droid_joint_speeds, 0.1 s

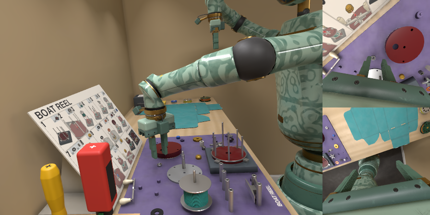R joints 143 52 -96 112 -104 133 -166, 391 -238 371, 0 0 -100, 0 -100 0, 110. L joints 99 38 -104 70 120 -89 14, 604 288 52, 1 -1 -100, -69 -72 0, 30. Torso joints 268. Base. Camera 446 907 358, 21 -95 -24, -98 -19 -10

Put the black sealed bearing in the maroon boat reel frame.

[0.00, -0.01, 0.00, -0.01, 0.00, 0.00, 0.00, 0.00, -0.18, 0.01, 0.04, -0.20, -0.11, 0.13, -0.25, 0.73, 0.000, 0.000, 0.000, 0.00]
